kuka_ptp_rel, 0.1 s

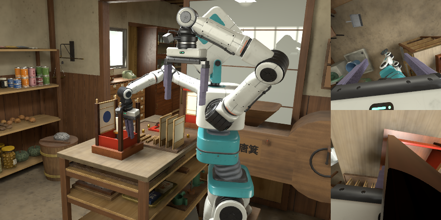R joints 112 16 -123 78 114 -83 -18, 509 -155 101, -8 -21 -97, 94 -35 0, 5. L joints 37 143 -1 104 -33 115 -112, 180 400 431, 0 0 -100, 87 -50 0, 128. Torso joints 394. Base. Camera 111 1350 604, 13 -97 -22, -99 -14 3

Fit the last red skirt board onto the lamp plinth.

R: PTP_REL {A1 0.07, A2 0.06, A3 0.02, A4 0.10, A5 0.00, A6 0.03, A7 0.05}
R: GRIP(20.7)
